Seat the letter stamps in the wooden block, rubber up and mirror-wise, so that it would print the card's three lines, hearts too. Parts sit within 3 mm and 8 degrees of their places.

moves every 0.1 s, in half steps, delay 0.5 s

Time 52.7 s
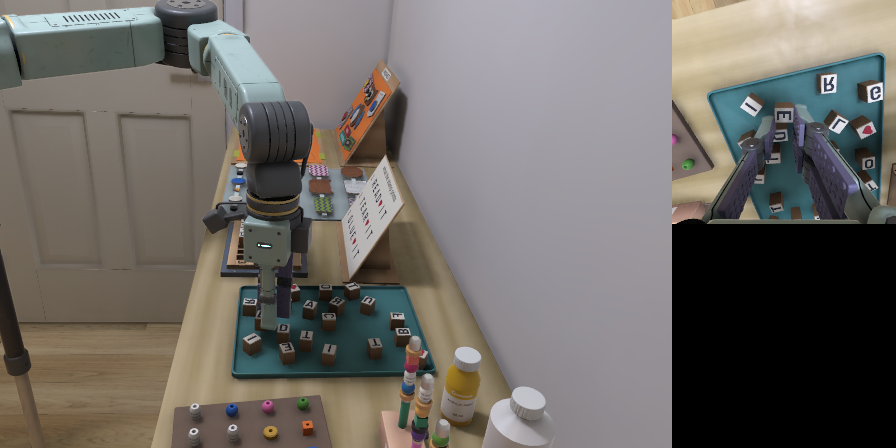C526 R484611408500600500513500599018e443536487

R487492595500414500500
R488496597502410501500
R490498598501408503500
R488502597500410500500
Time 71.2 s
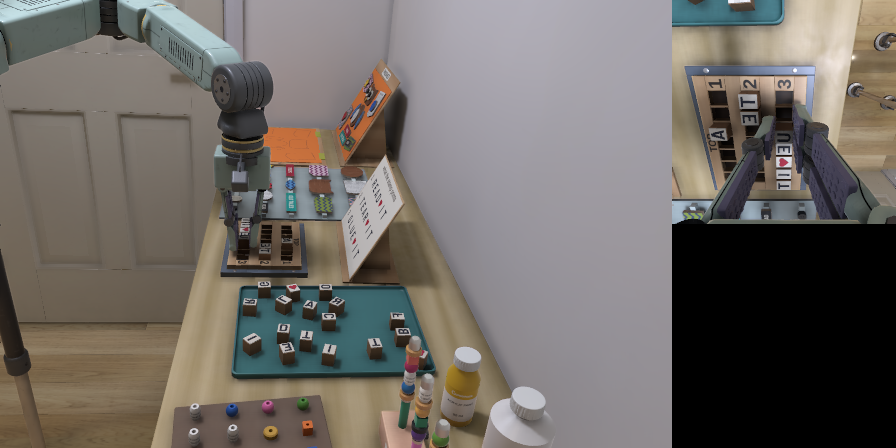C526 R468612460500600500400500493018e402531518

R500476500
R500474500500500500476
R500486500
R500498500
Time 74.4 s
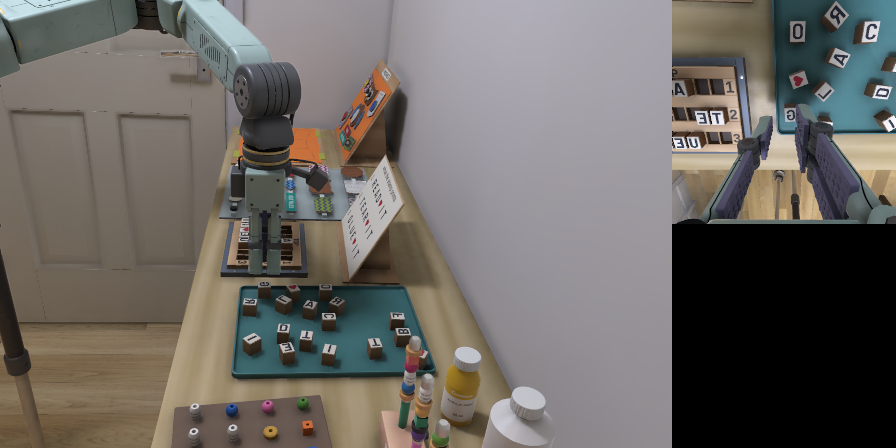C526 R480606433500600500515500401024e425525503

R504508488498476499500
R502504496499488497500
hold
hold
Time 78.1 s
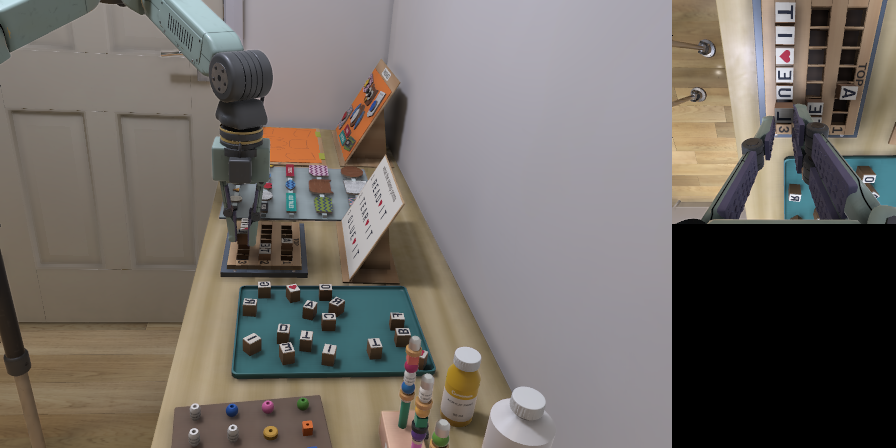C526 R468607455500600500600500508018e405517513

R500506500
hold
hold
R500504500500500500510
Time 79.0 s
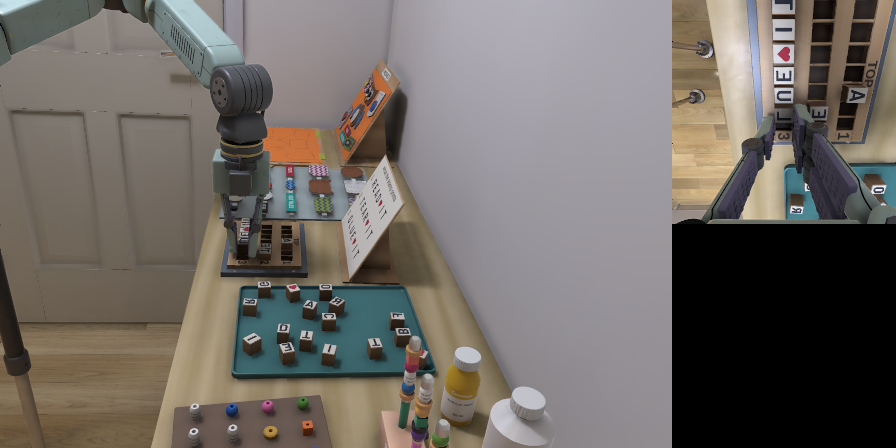C526 R468612455500600500600500507018e407519513

R500474500500500500476
R500486500
hold
R500500500
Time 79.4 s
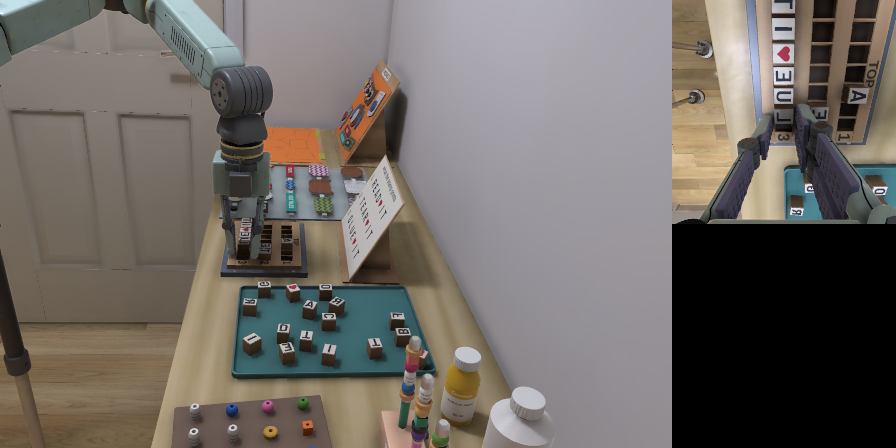C526 R468612455500600500600500507024e407519513

hold
hold
R500512500
R500534500
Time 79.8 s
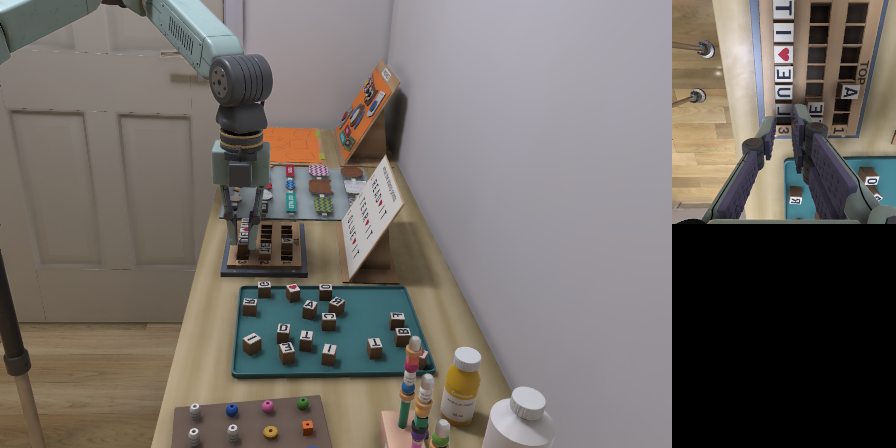C526 R468608455500600500600500507014e406517513

R500538500
R499526502
hold
hold
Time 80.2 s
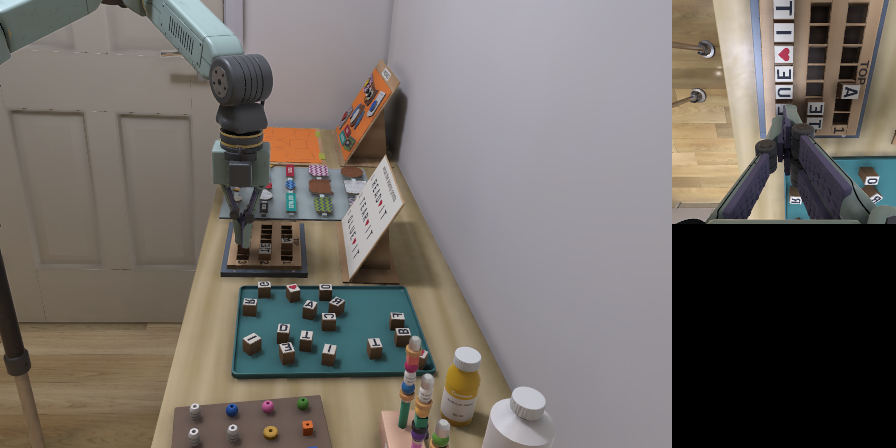C526 R468608455500600500600500507000e406517513

R500506500
R501490498497500501518
R508480484497498501500
R517476464500496500500
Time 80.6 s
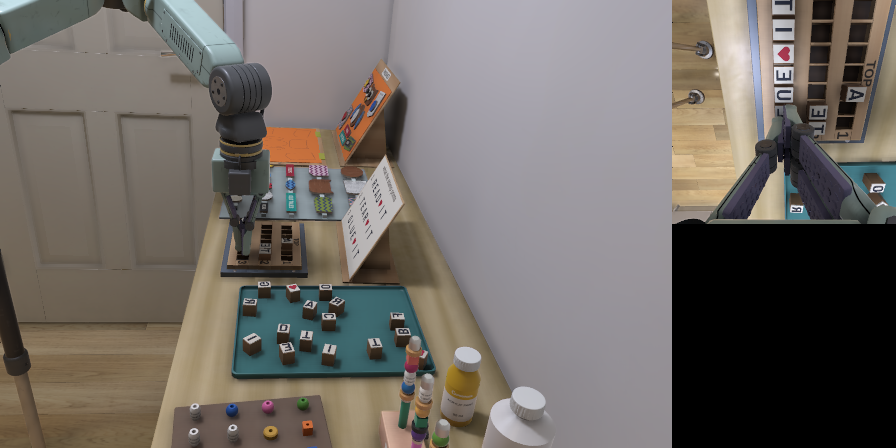C526 R468611455501600501600499507000e407519513

R529484432500496500500
R540494410500494500500
R540504410500492500500
R533510423500494500500
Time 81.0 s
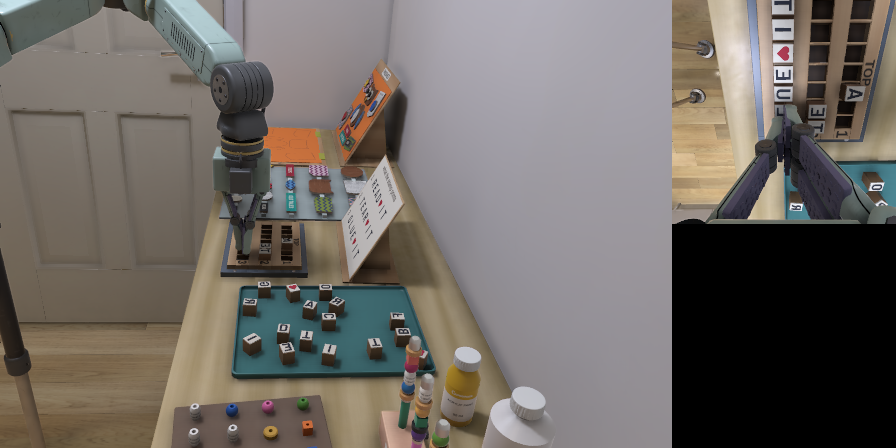C526 R469610455500600500600500507000e407518513

R522514448
R511512470
R504506488
R501502498
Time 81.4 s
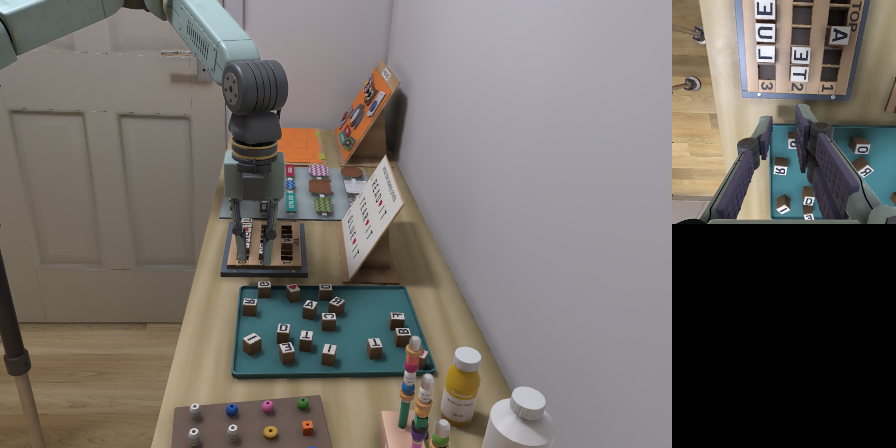C526 R476607439500600500599500511024e418517506

hold
R500500500500498500500
R500500500
hold
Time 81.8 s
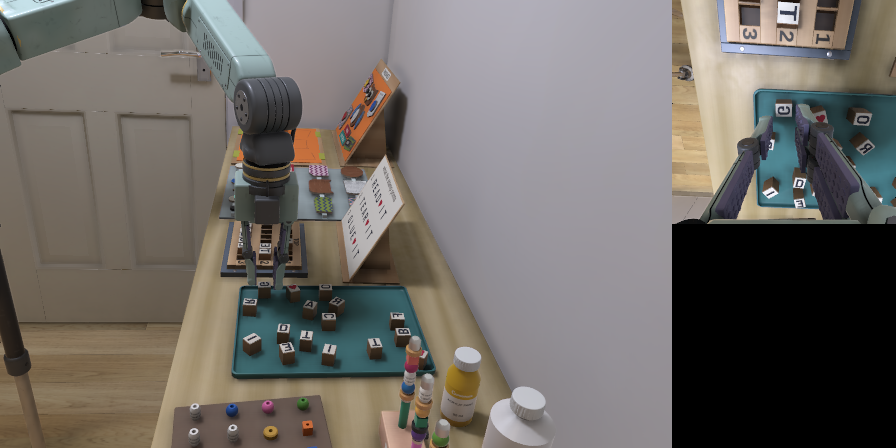C526 R480610429500600500599500513024e429520498

R499502502
R499512502e499512506
R500522500
R500524500
R500518500
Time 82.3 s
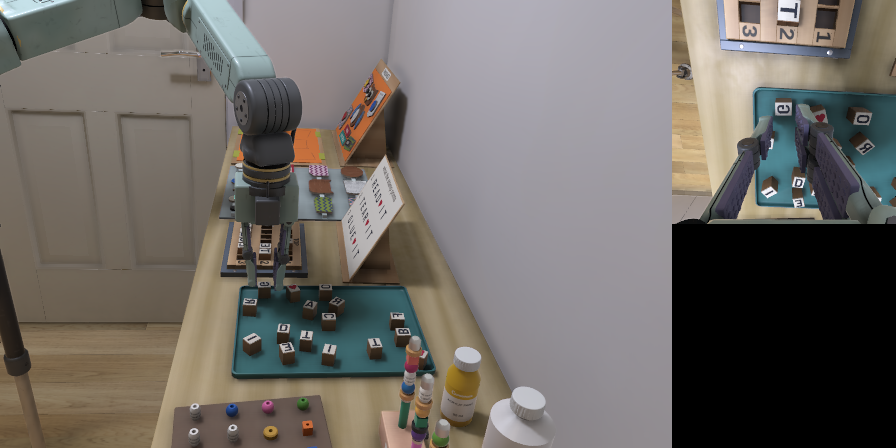C526 R480610429500600500599500514024e430520498

hold
R500502500
R500500500500500500486
hold
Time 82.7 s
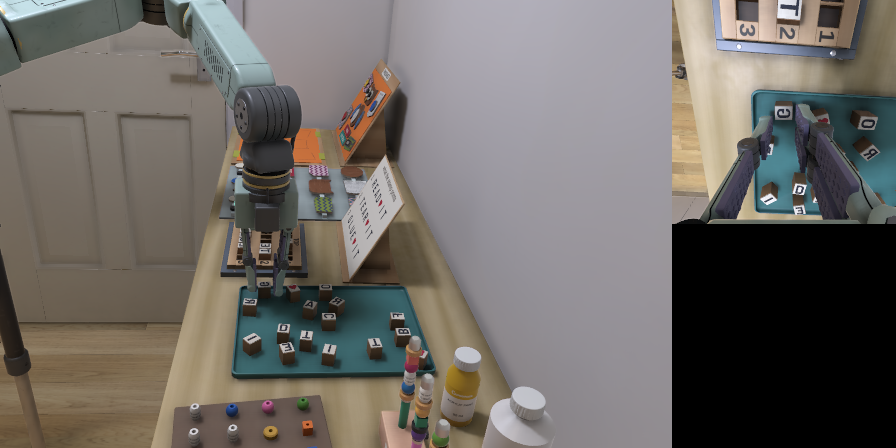C526 R480613429500600500599500514024e430522498

hold
hold
hold
hold
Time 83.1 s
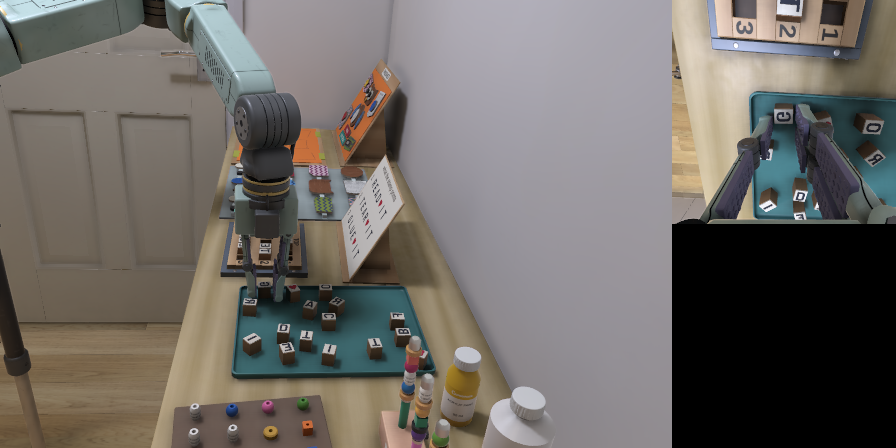C526 R480615429500600500599500514024e430523498

R500498500
R500488500
R500478500
R500470500
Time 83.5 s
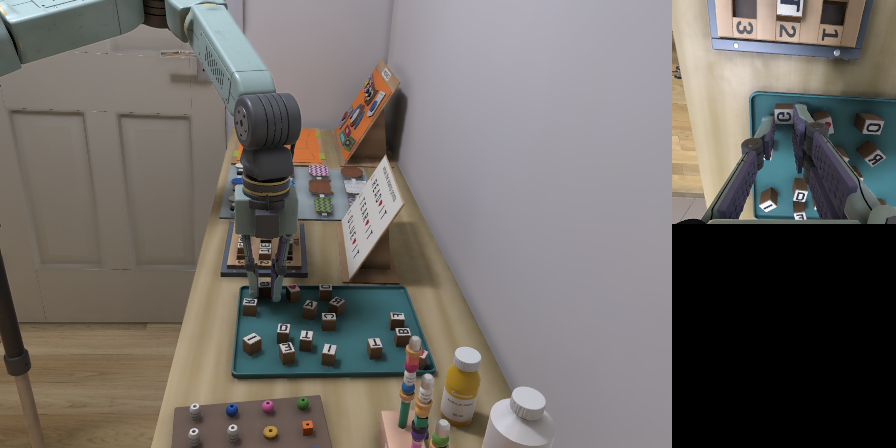C526 R480615429500600500599500514018e430523498

R499470502
R494470512500502500500
R484474530
R471478557500504500500
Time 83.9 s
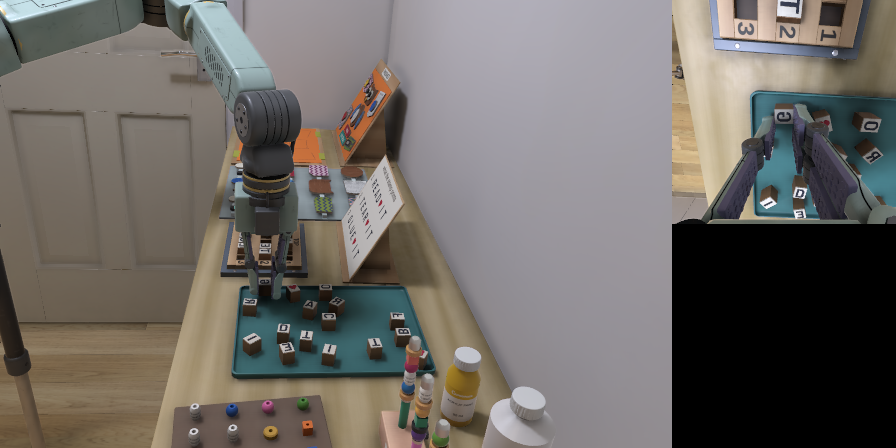C526 R480614429500600500599500514018e430522498

R462484577500506500500
R461498579500506500500
R466510566500506500500
R478516543
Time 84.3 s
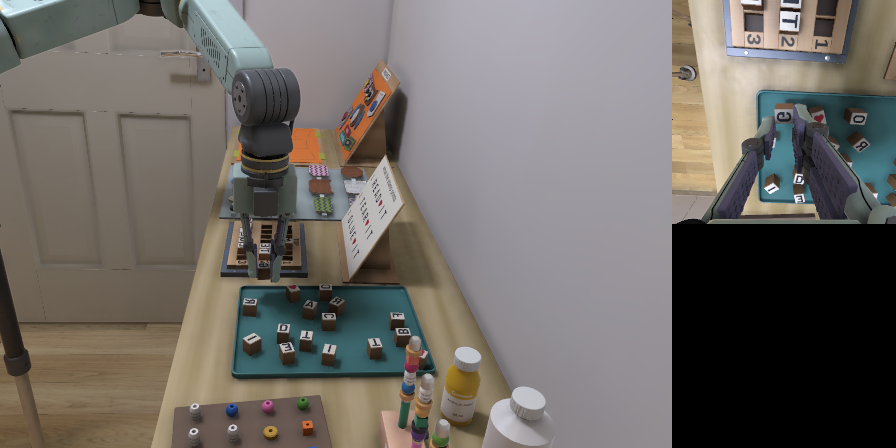C526 R479607431500600500599500513018e428519499

R489514521501502503500
R496510507
hold
R500500500
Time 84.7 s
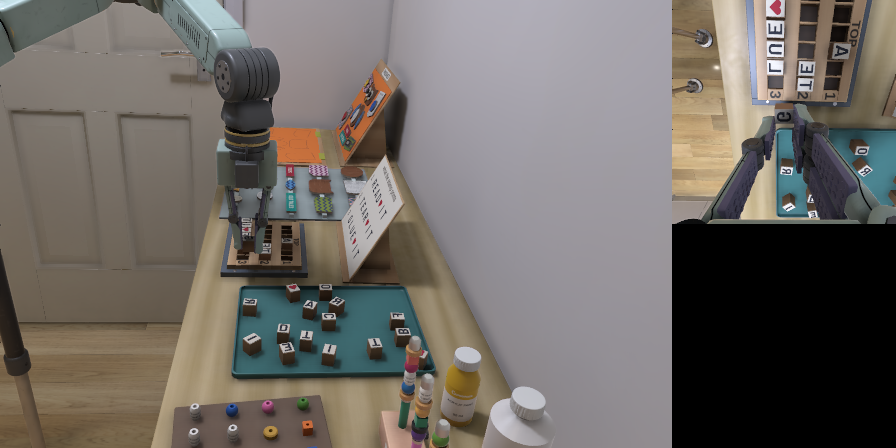C526 R472604445501600500600499510018e414515508

hold
R500502500
R502512501
R502522501
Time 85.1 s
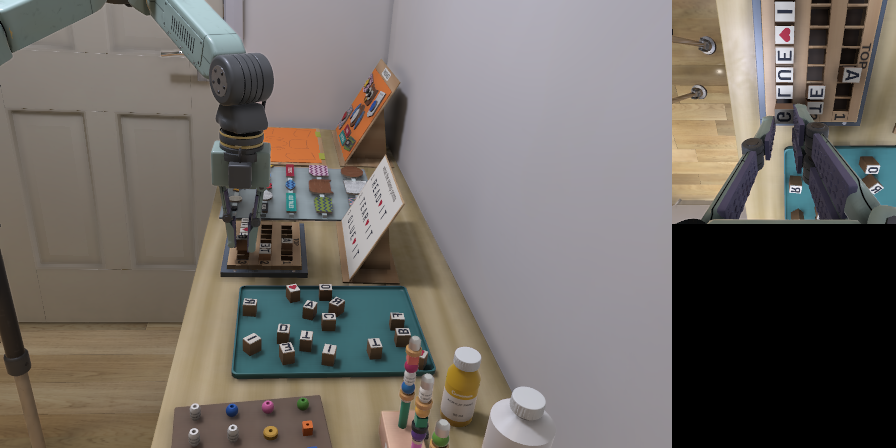C526 R469607451499600500600501508018e409516512

R500524500
R500520500
R500510500
R500506500
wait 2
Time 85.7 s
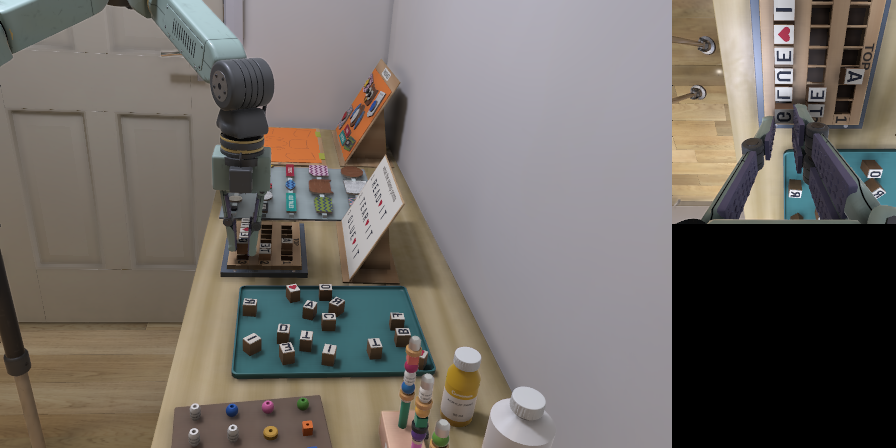C526 R469609451499600500600501508018e409518512

R500506500500500500510
R500506500500500500506
R500504500
hold
R500490500
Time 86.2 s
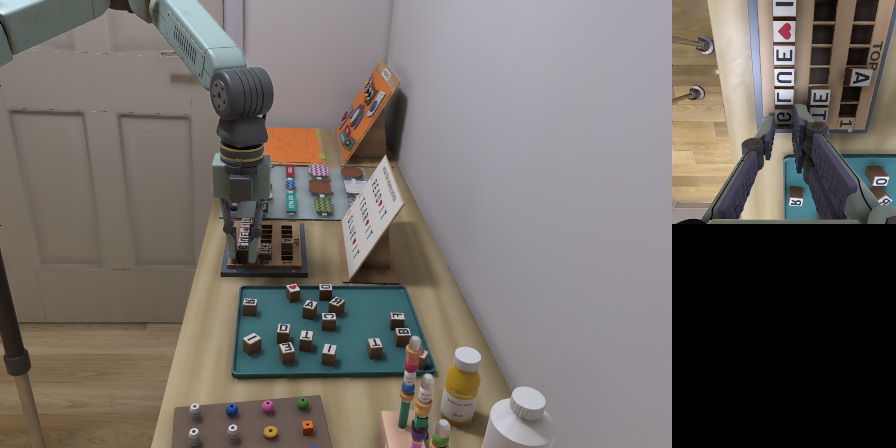C526 R469612451500600500600500508018e410519512

R500474500
R500472500500500500476
hold
hold
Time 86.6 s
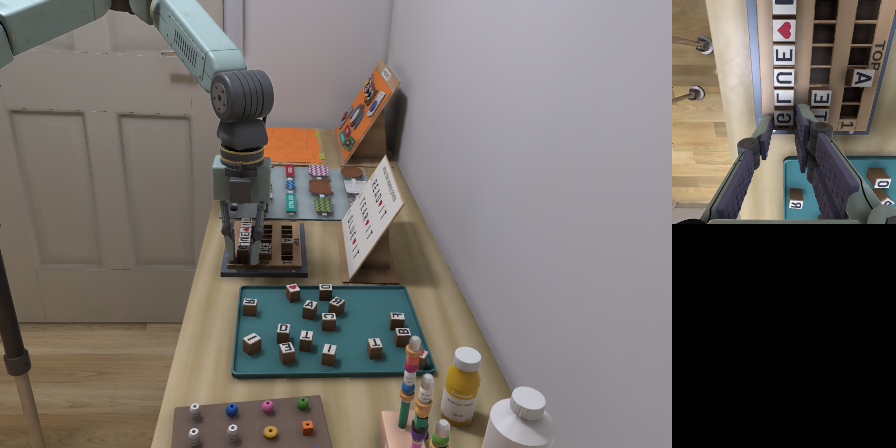C526 R469613451500600500600500508024e410519512

hold
hold
hold
R500512500e499512506
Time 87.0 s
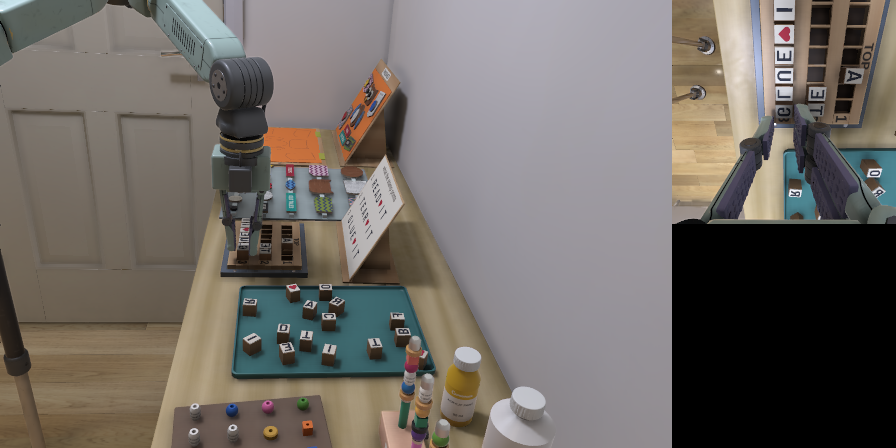C526 R469608451500600500600500508017e409517511

R500534500
R500536500
R500526500
hold
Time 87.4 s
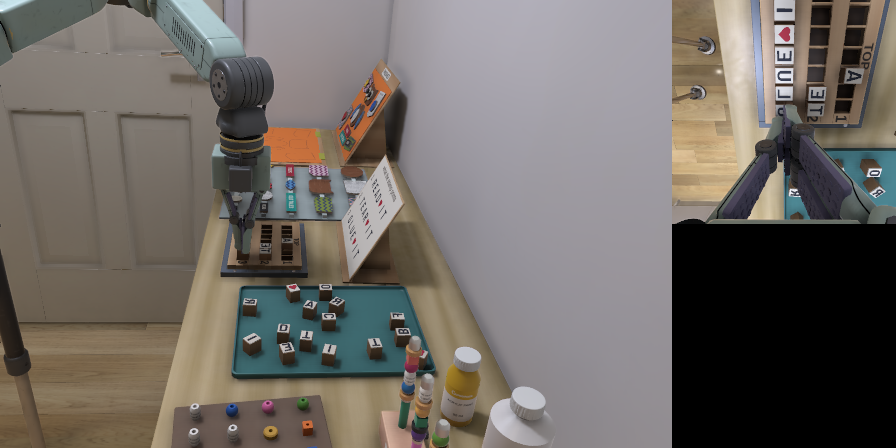C526 R469608451500600500600500508000e409517511

hold
R499506502
R500490500497502501518
R506482492498516499500
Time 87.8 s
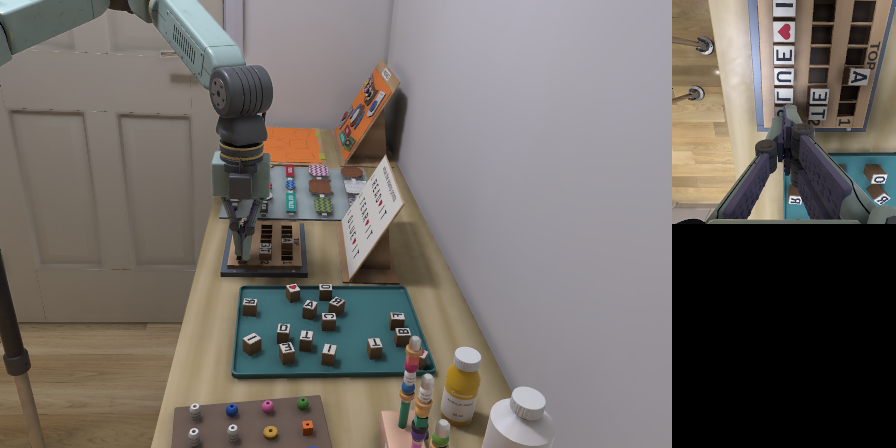C526 R469611451500600501600500508000e410519512

R514480482498536499500
R526484468500560500500
R538486457500582500500
R544488451500592500500
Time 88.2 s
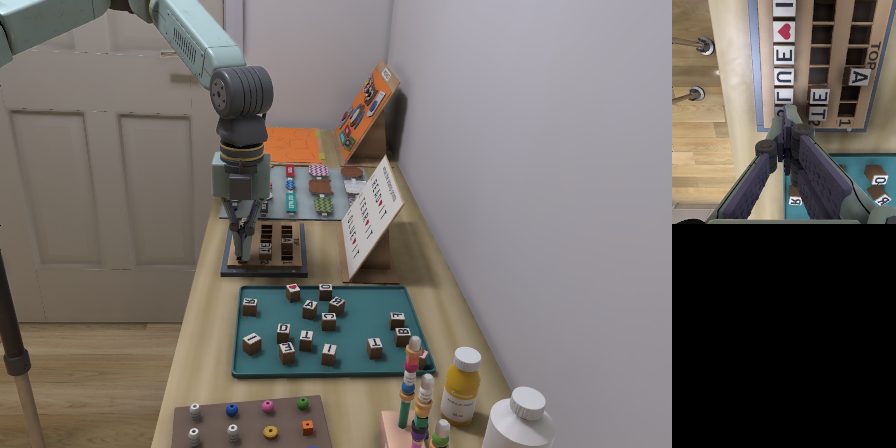C526 R469611451499600501600500508000e410519512

R543492448500596500500
R544498446500598500500
R546502445500598500500
R546506447498598499500
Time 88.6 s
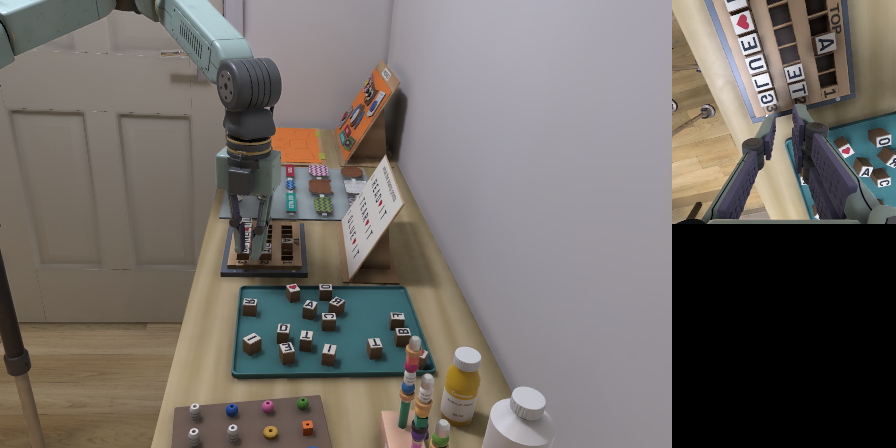C526 R473607446500600500596500473022e413519510

R544508451499596497500
R537514454499586497500
R530516464500570500500
R518514478500548500500
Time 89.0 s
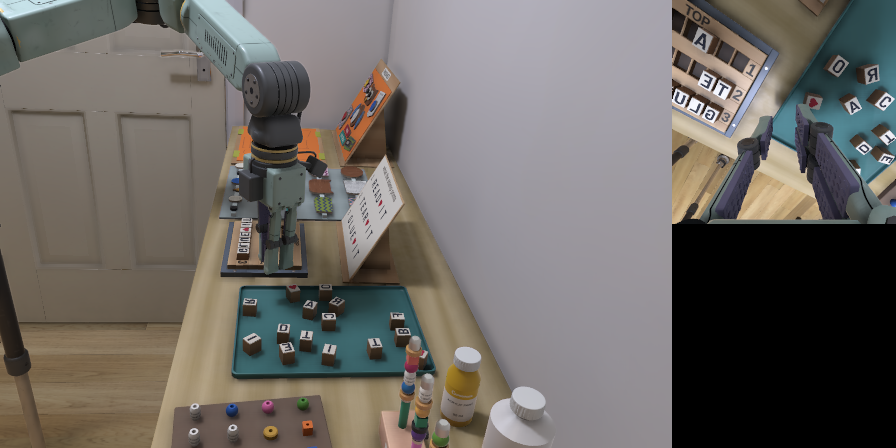C526 R482606436499600500560501420024e425523502

R510508489499526497500
R505504496499512497500
hold
hold
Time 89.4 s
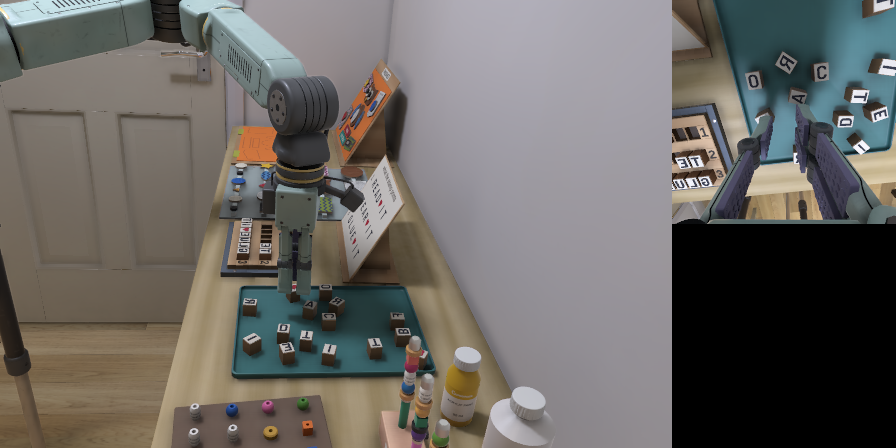C526 R492608424499600500488500401024e436528494

hold
hold
R498512499
R498522499
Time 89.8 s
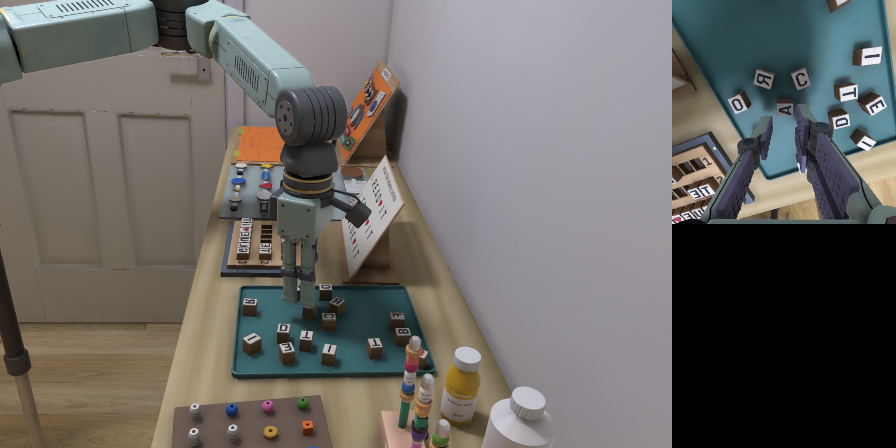C526 R494610421500600500470500405024e439530491

R498522499
R500518500500500500486
hold
Re499508502
R500500500
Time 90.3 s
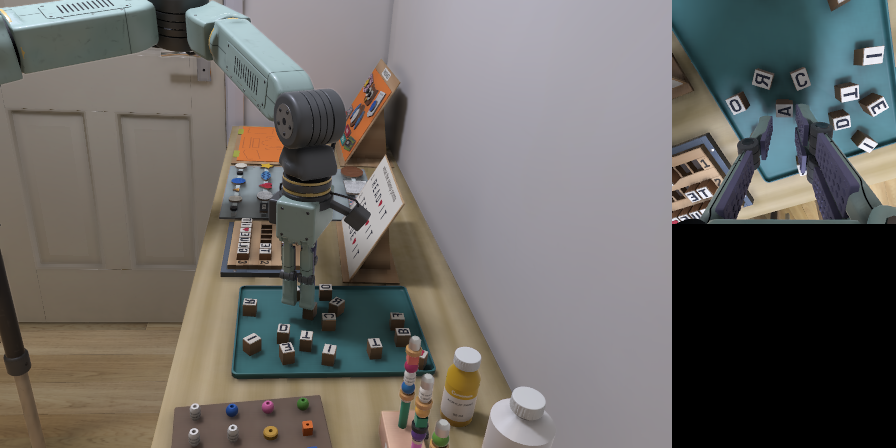C526 R494612421500600500470500405024e439531491

hold
hold
R500498500
R500490500
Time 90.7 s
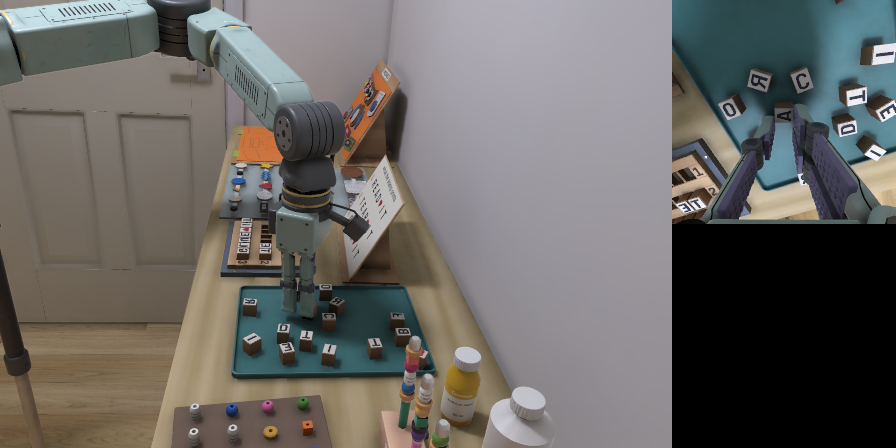C526 R494615421500600500470500405018e440533491

R500478500
R500470500
R501468503
R494474515500512500500
R487480534500526500500
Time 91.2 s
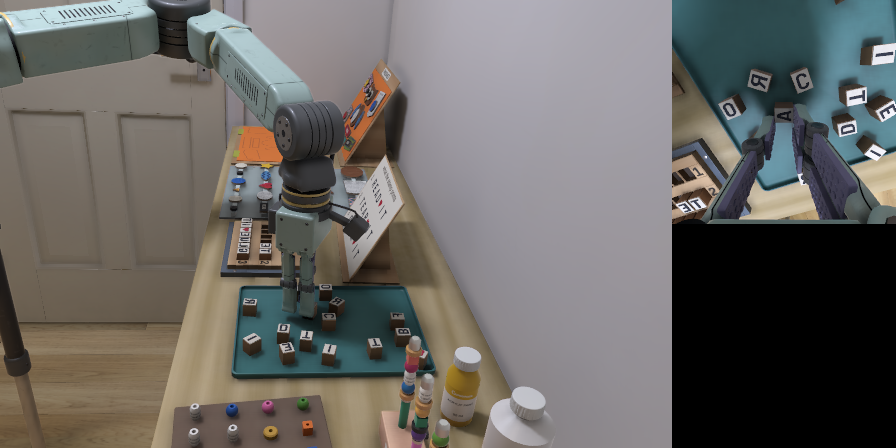C526 R494615421500600500470500405018e439534491

R478482560500546500500
R468482583499562502500
R464486596501570503500
R464494601502572501500
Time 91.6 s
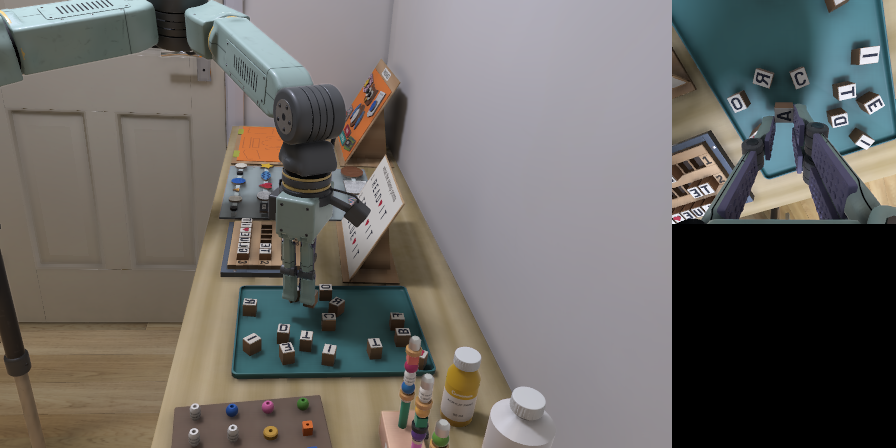C526 R494610421500600500470500405018e439530491

R464500601500574500500
R465504599500574500500
R467510584502564501500
R473516569502554501500
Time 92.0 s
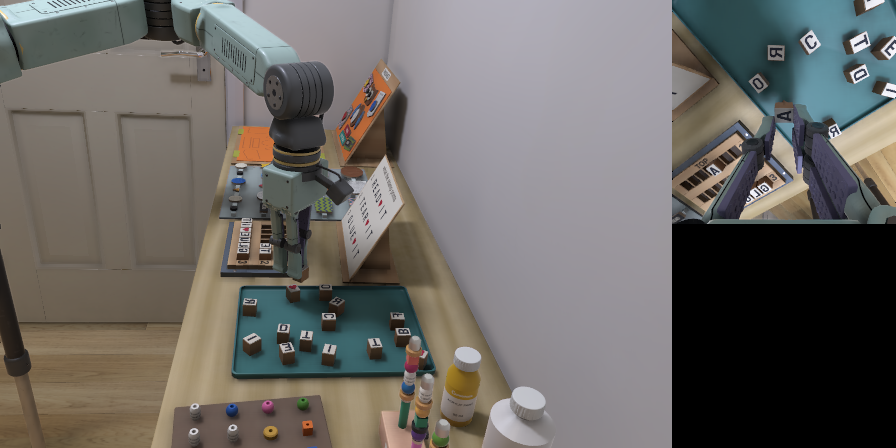C526 R489604434501600500441500420018e429528501

R483514545501536503500
R492510525502520501500
R497506510
R499502502500502500500
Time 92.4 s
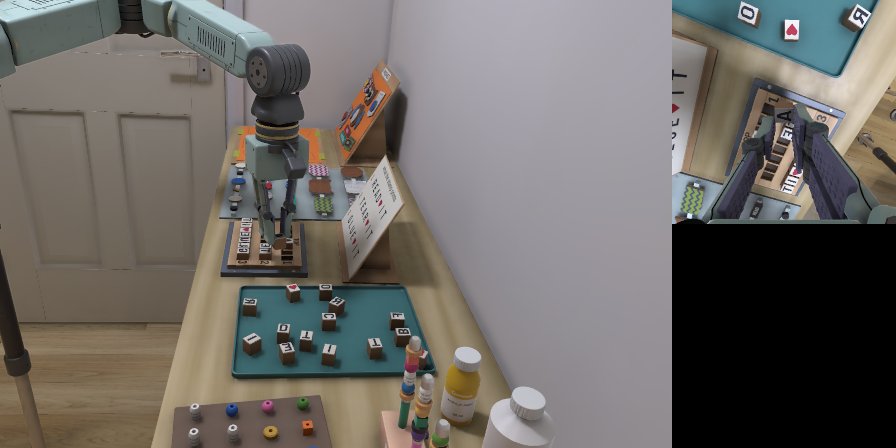C526 R482604453501600499410500457018e412529513

hold
hold
R501512498
R501524498
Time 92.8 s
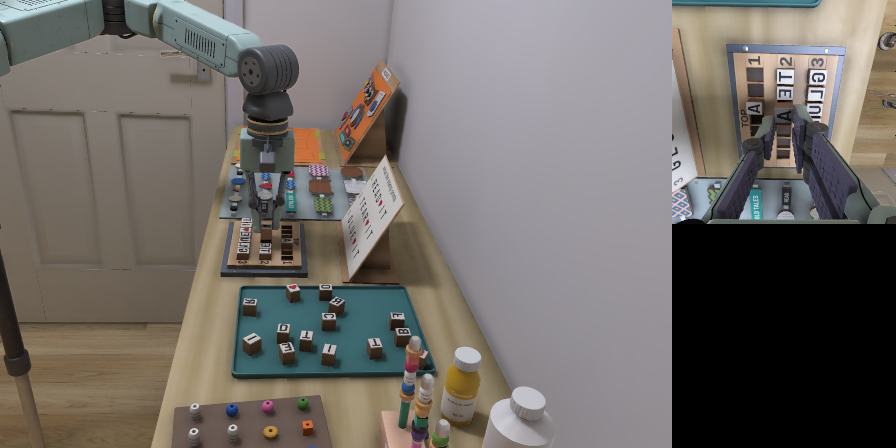C526 R476607467500600500400500491018e403531518

R502526501
R500518500
R500510500
R500504500
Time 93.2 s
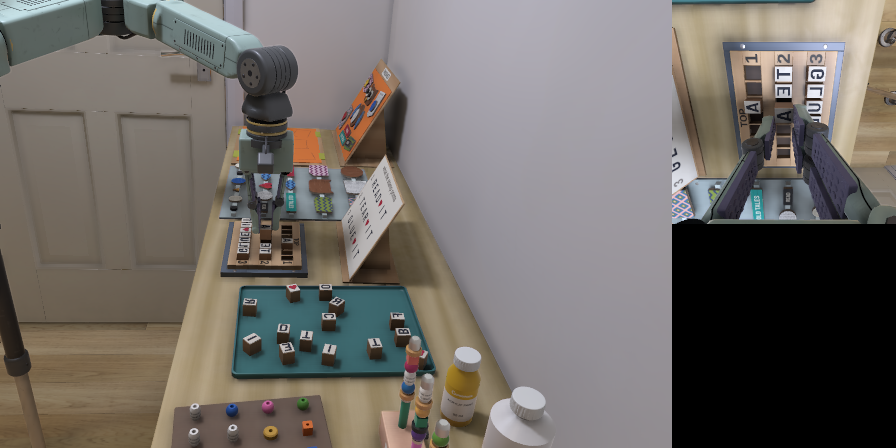C526 R476607467500600500400500492018e403531518

R500504500
hold
hold
R500504500500500500510
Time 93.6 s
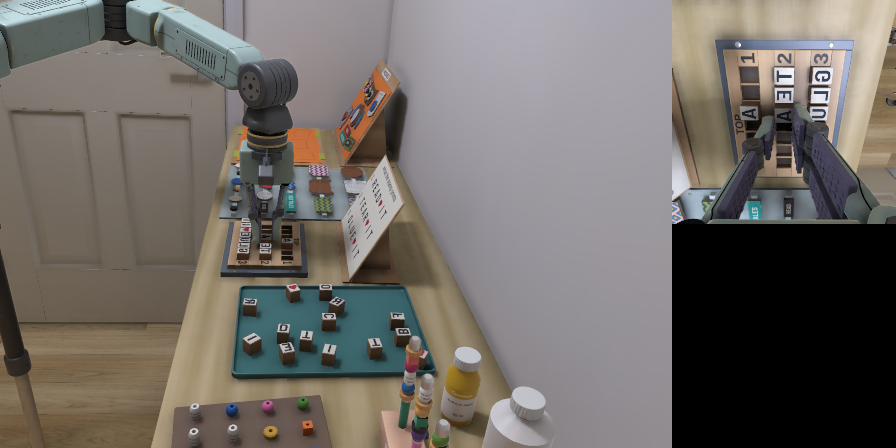C526 R476612467500600500400500492018e404533518

R500504500500500500506
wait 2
R500492500
R500476500
R500474500500500500476
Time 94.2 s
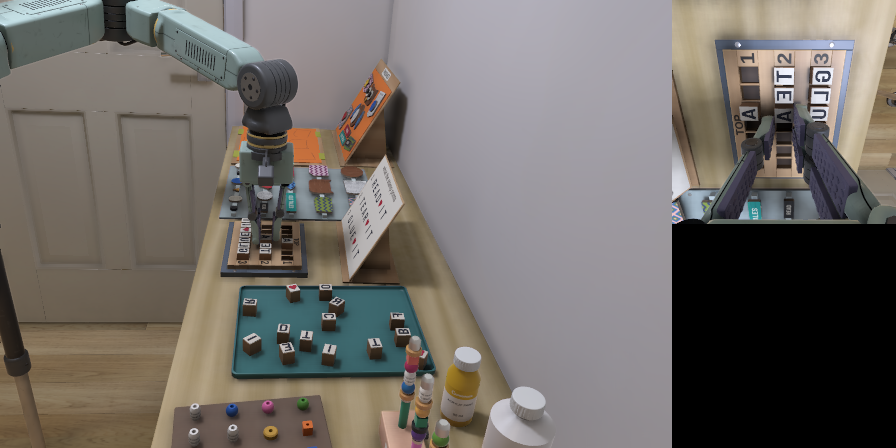C526 R476612467500600500400500492021e404534518

R500486500
hold
hold
hold
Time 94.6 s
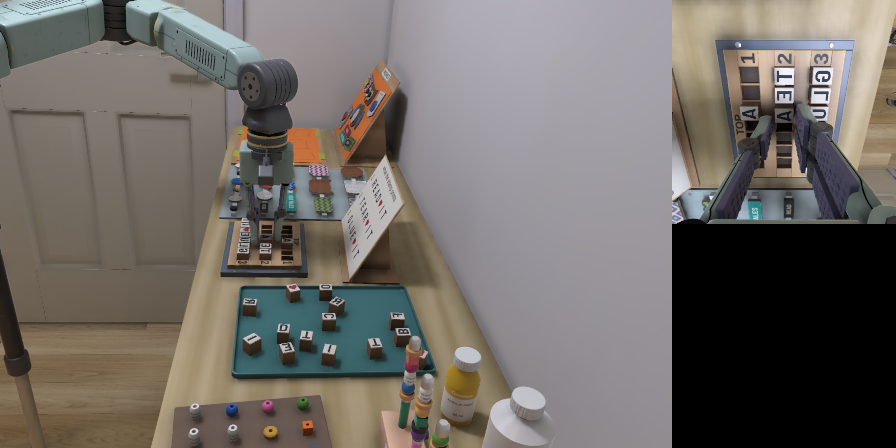C526 R476612467500600500400500492024e404534518

hold
R500512500
R500534500
R500538500
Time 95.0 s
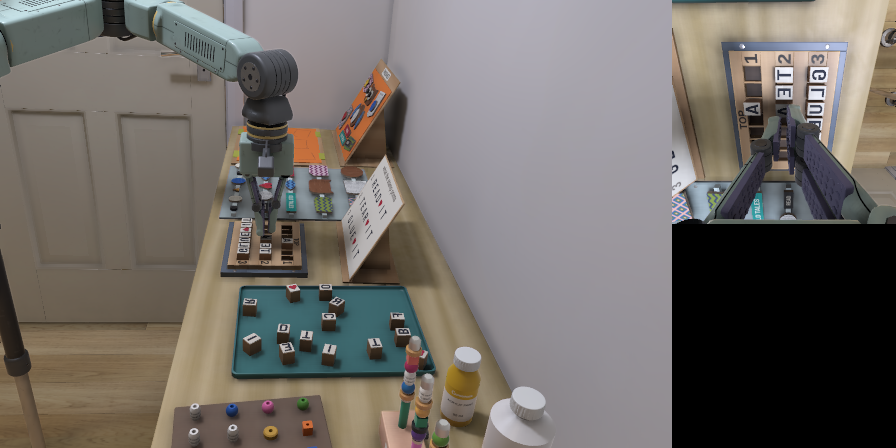C526 R476608467500600500400500492001e403532518

R500524500
hold
hold
R500506500
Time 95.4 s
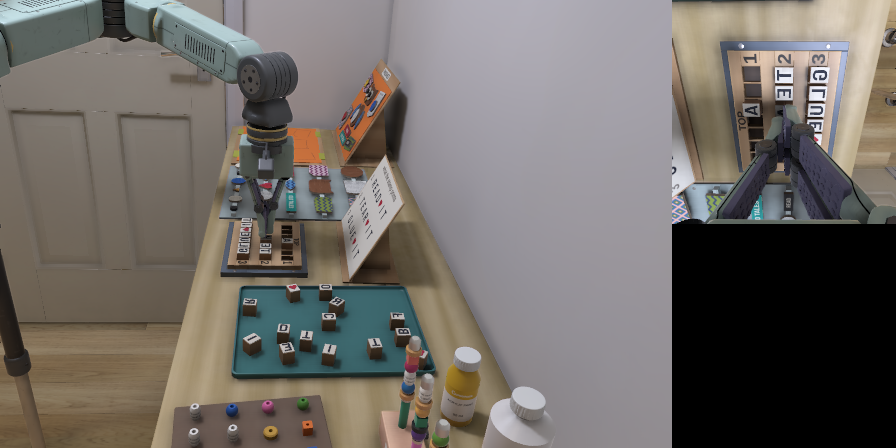C526 R476610467500600500400500492000e403532518

R499492497502500501518
R499482484
R499476468500502500500
R497480444500506500500
R498486422500506500500
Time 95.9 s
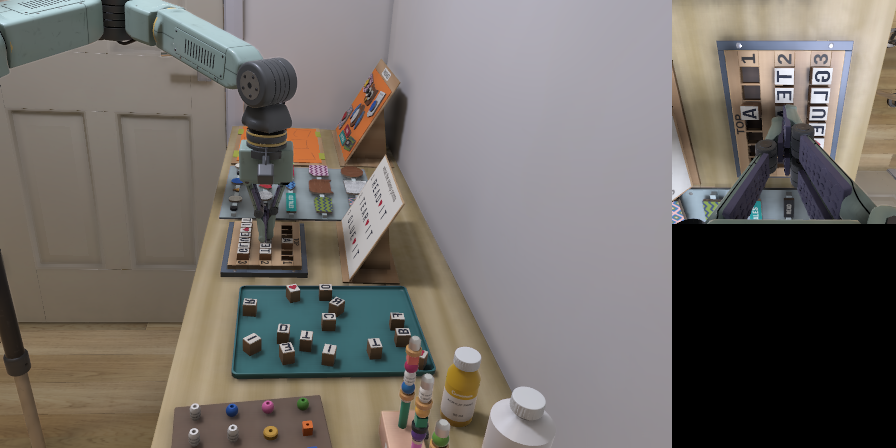C526 R476611467501600499400501492000e403534518

R500490410500506500500e555502472
R500494405500506500500
R498502404500506500500
R496508403500506500500
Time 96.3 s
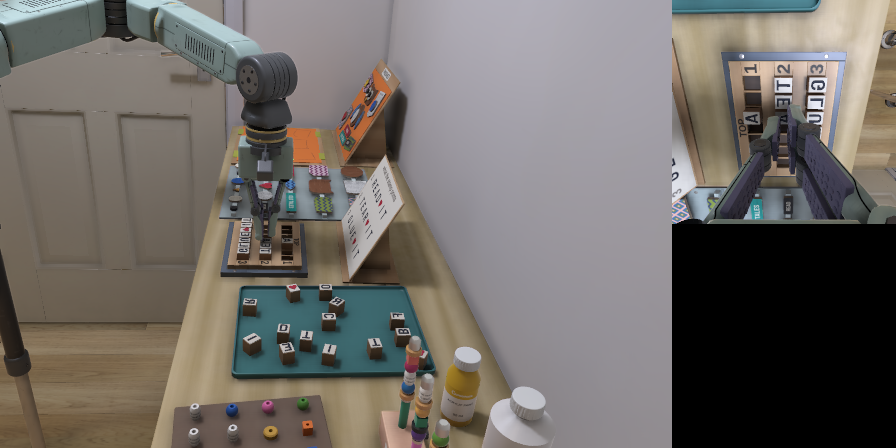C526 R476608463500600500400500493011e405532517

R497514419500506500500
R497516436
R499514459498502499500
R500512478
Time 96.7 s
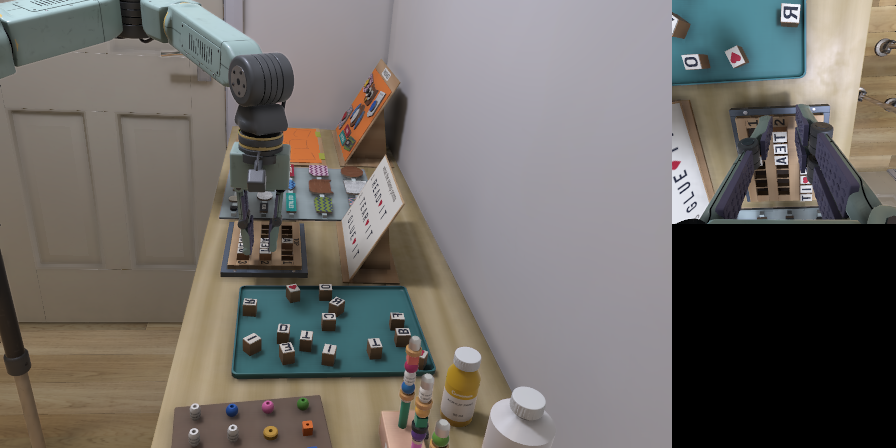C526 R476606444500600500400500498024e416531511

R500506491
hold
R500500500
hold
